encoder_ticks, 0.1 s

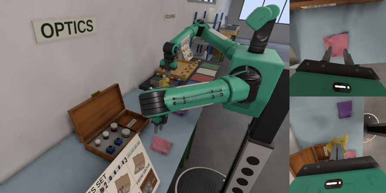R joints 112 20 -110 106 -74 81 -11, 513 -49 369, 1 -14 -99, -100 -3 0, 2. L joints 85 45 -121 118 -112 62 -115, 442 206 109, 0 0 -100, -26 -97 0, 39. Torso joints 776. Base. Camera 155 1040 829, 38 -79 -48, -88 -46 6
3328,2275,800,3257,1203,2974,1919,2,3010,2564,675,3396,775,2754,738,39,776,0,0,2048

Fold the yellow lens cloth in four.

3343,2220,777,3228,1211,3039,1930,1,3010,2563,676,3396,775,2754,738,39,776,0,0,2048
